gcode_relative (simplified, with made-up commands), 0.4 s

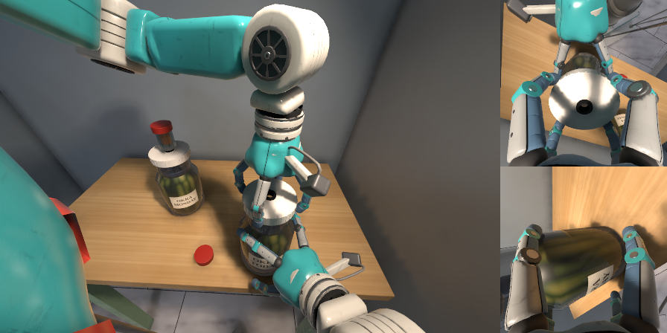R 308 133 837, 38 74 -56, -80 -3 -59, 126, tips 0 -78 121, 75 0 122, 0 75 122, -82 0 119. L 323 165 955, 0 1 -100, -96 -28 0, 88, tips 0 53 123, 51 0 123, 0 -49 123, -50 0 123. Base. Head 40 38. Camera 141 56 1186, 60 51 -61, 64 -77 0

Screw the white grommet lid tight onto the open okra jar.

T1 G91 G1 X0.0 Y0.0 Z0.0 A0.0 B0.0 C0.0 S124.0
T1 M100 (thumb) 0.0 3.2 1.1
T1 M100 (ring) 5.7 0.0 1.2
T2 G91 G1 X-0.6 Y-0.3 Z-0.6 A0.2 B0.4 C-47.0 S72.4
